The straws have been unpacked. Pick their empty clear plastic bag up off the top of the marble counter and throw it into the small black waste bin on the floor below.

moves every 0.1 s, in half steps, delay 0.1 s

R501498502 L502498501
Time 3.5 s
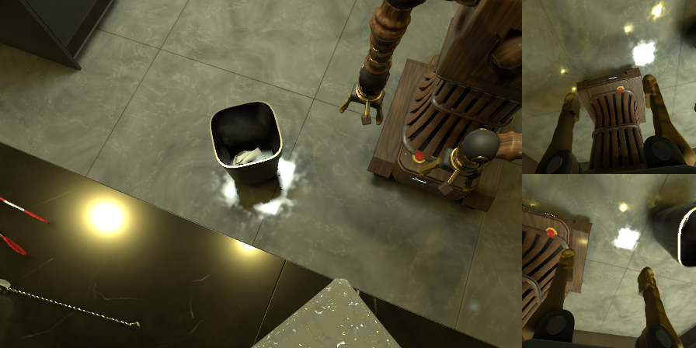C569 R555775395500600500408500539100e557644398 L601758336500600500408500539100e672676330

R501494502 L502494501
R501484502e500494492 L501482502e494500500
R501466502e500478492 L501466502e494484500
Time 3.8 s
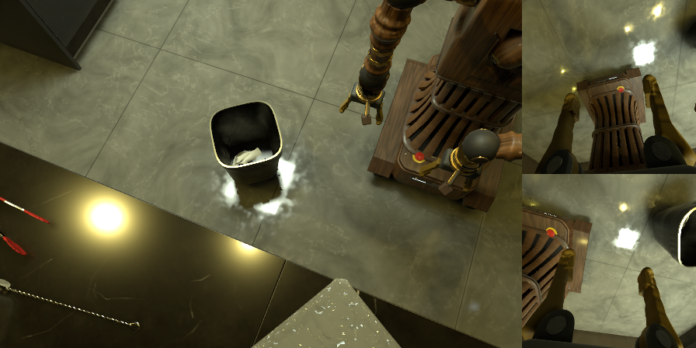C569 R555775395500600500408500540100e557644398 L601758336500600500408500539100e672676330

R501448502e500458492 L501446502e494466500
R501432502e503444495 L501432502e496454499
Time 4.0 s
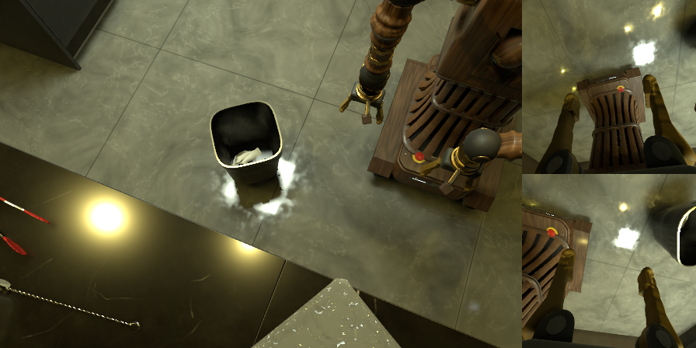C569 R555773395500600500408500540100e557642399 L601756336500600500408500539100e672674330

R501430502e503440495 L503430503e496452499
R501432504e503442495 L503430503e496452499
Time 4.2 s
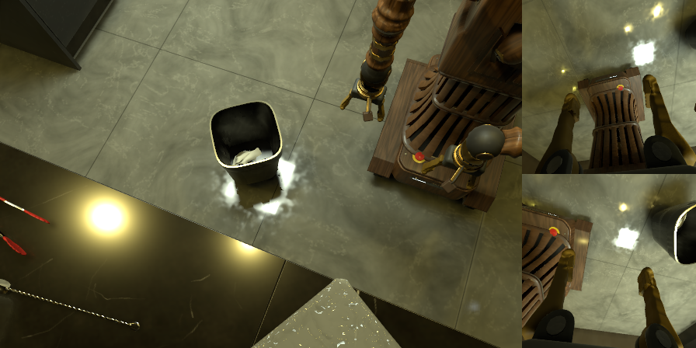C569 R555768395500600500408500539100e557637399 L601752336500600500408500539100e673670330

R501438502e502448491 L503438503e496456499
R501440502e502450491 L501438502e494458500
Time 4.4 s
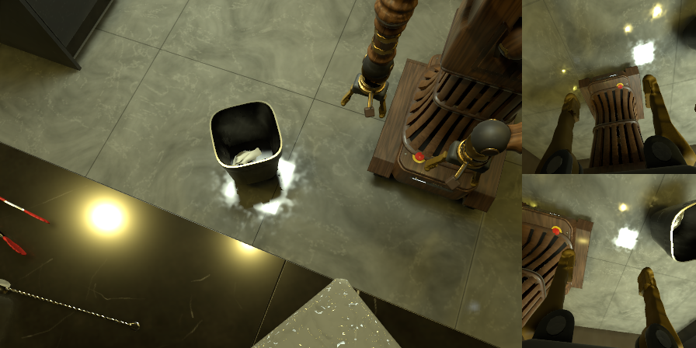C569 R555763395500600500408500539100e557632399 L601746336500600500408500539100e673665330

R501442502e501452489 L501442502e494460500
R501442502e499454490 L501442502e494460500
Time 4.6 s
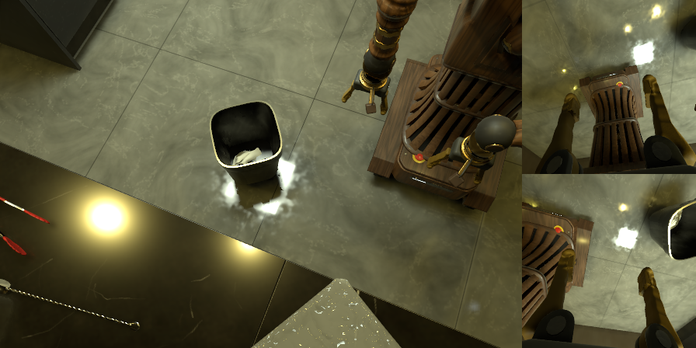C569 R555758395500600500408500540100e558627400 L601742336500600500408500539100e673660330

R501444504e499456488 L501444504e494462500
R501452502e495462483 L501452504e491466498
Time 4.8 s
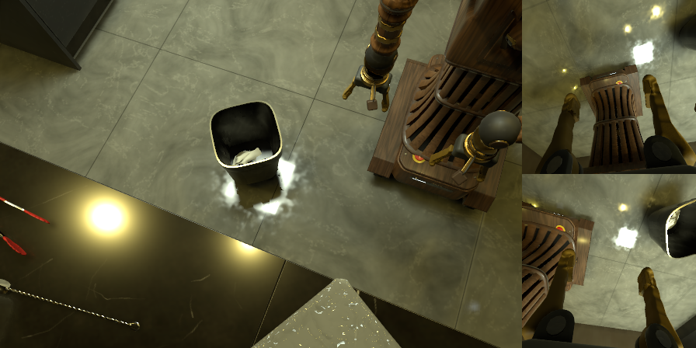C569 R555754395500600500408500540100e558623400 L601737336500600500408500539100e673655330

R501468502e495478481 L501466504e491478498
R501482502
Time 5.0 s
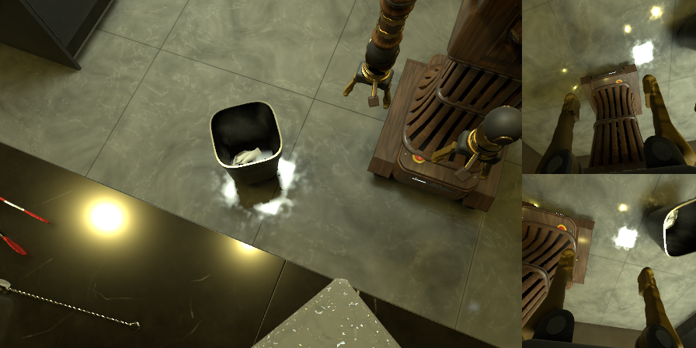C569 R555750395500600500408500540100e557619399 L601733336500600500408500539100e673651330

L502492501
hold
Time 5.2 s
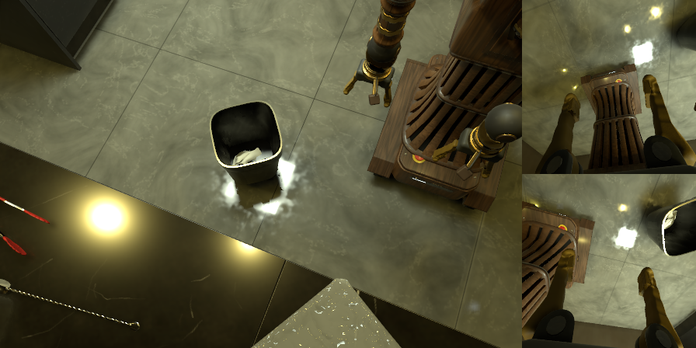C569 R555748395500600500408500539100e557617398 L601731336500600500408500539100e672649330

hold
hold
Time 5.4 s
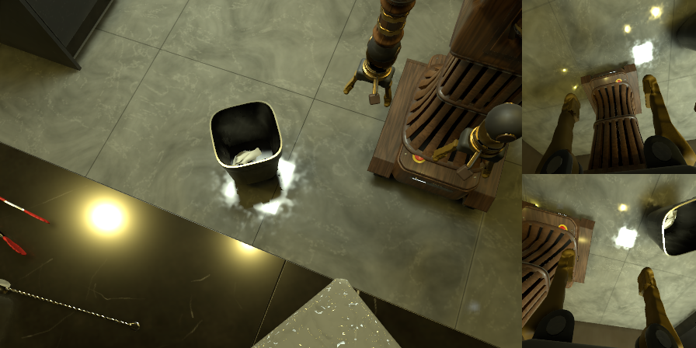C569 R555748395500600500408500539100e557617398 L601731336500600500408500539100e672649330

hold
hold
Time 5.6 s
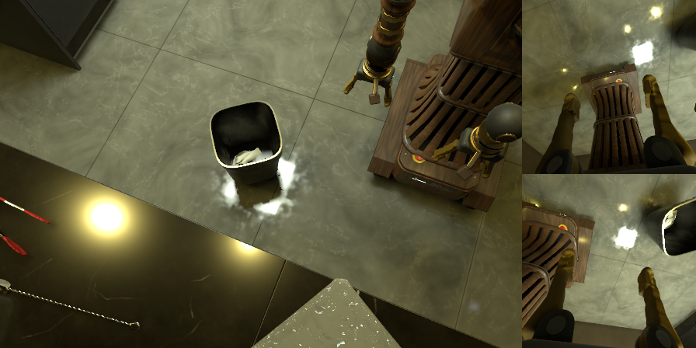C569 R555748395500600500408500540100e557617398 L601731336500600500408500539100e672648330

hold
hold
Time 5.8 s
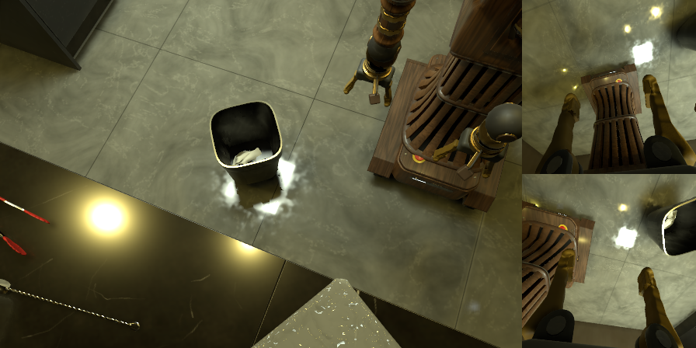C569 R555748395500600500408500540100e557616398 L601731336500600500408500539100e672648330

hold
hold
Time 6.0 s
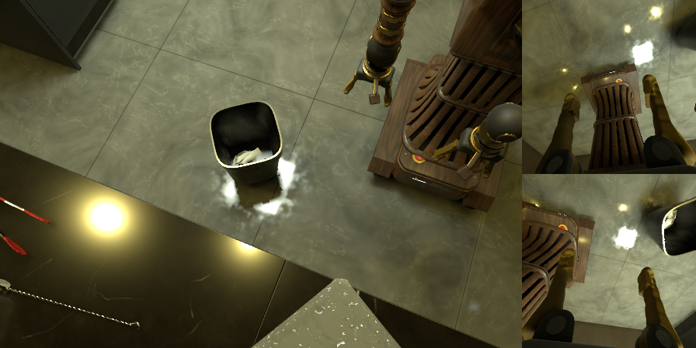C569 R555748395500600500408500540100e557616398 L601731336500600500408500539100e672648330

R500498500
R497490488496500501500
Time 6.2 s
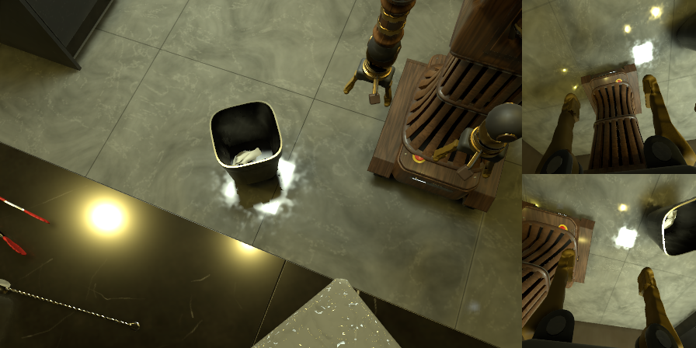C569 R555748395500600500408500540100e557616398 L601731336500600500408500539100e672648330

R494476469491500505495
R486454440482500509500
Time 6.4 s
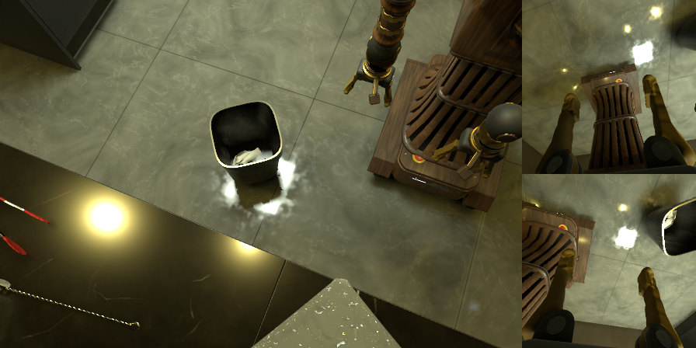C569 R555747395500600500408500540100e557616399 L601731336500600500408500539100e673648330

R481436412475500513491
R475422391469500515500
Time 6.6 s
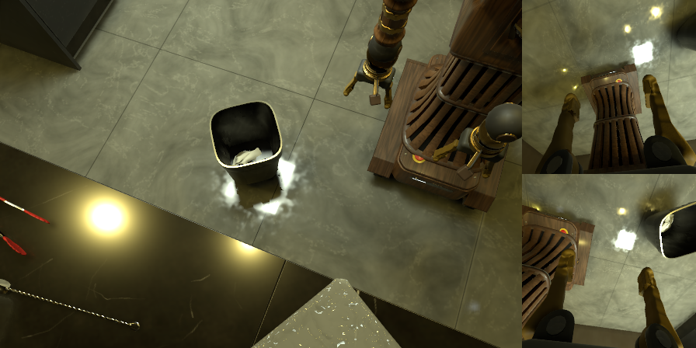C569 R554745391499600496408500540100e559614400 L601731336500600500408500539100e672648330

R474414381467500515487
R471410377465502516500
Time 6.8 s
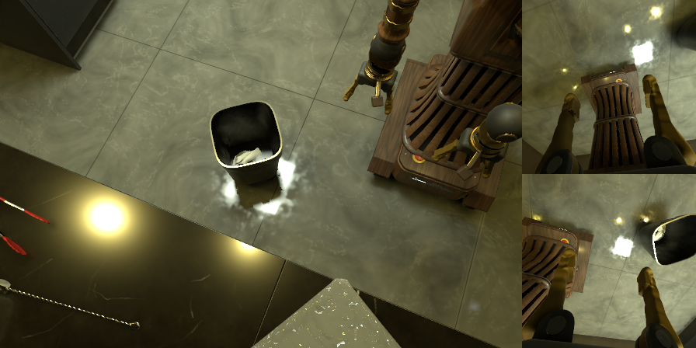C569 R552740383495599489408500540093e562609402 L601731336500600500408500539100e672648330

R473408377465502516496
R473408375463502516500
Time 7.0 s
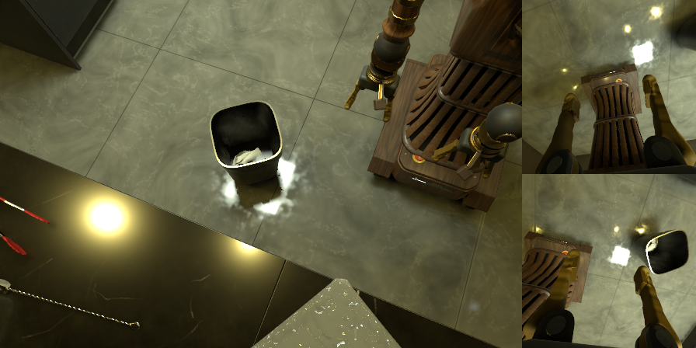C569 R550733374491598480408500540087e565605405 L601731336500600500408500539100e672648330

R473408375463500516496
R473408375463500516500
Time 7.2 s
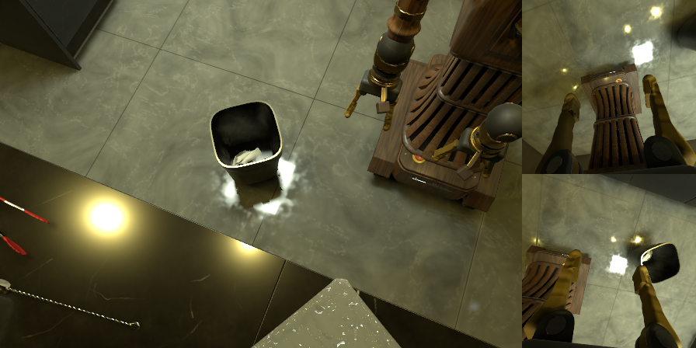C569 R548726364487595471409500540083e568602407 L601731336500600500408500539100e672648330

R473408377465500516496
R473408377465500518500
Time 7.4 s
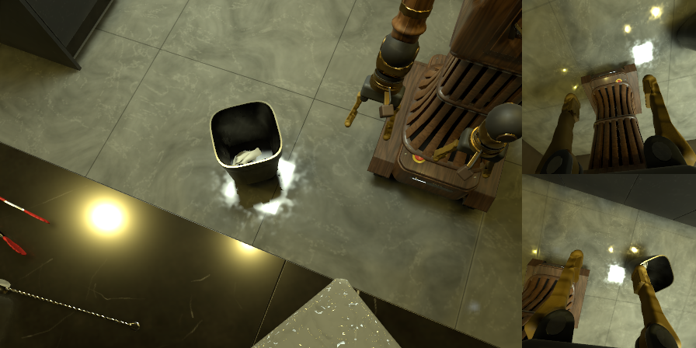C569 R546719354483591462409500541079e571600408 L601731336500600500408500539100e672648330

R473408377465502518496
R473406377463502516500
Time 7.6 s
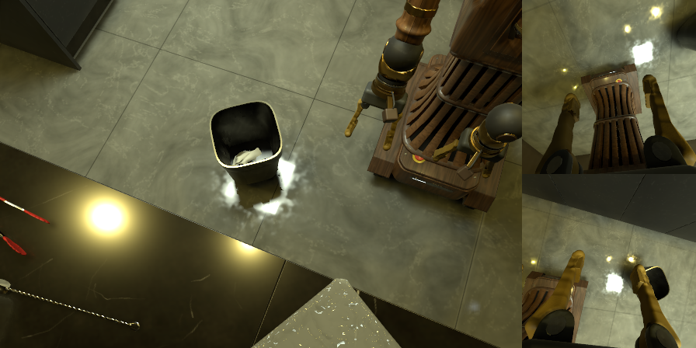C569 R544712344479586454409500541075e573599408 L601731336500600500408500539100e672648330

R473406377463500516496
R473406377463500516500
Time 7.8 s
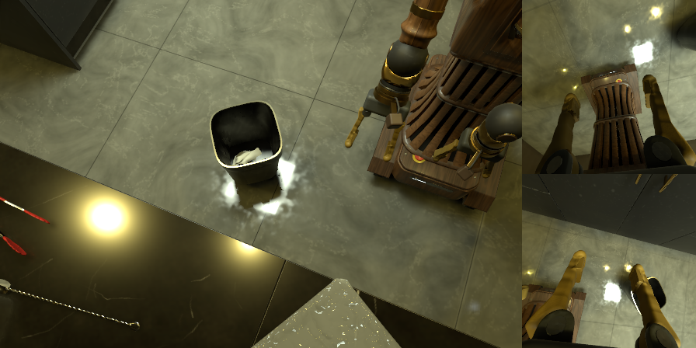C569 R542705334475581447409499541071e576598407 L601731336500600500408500539100e672648330

R473406377463500518496
R474406379463500518500
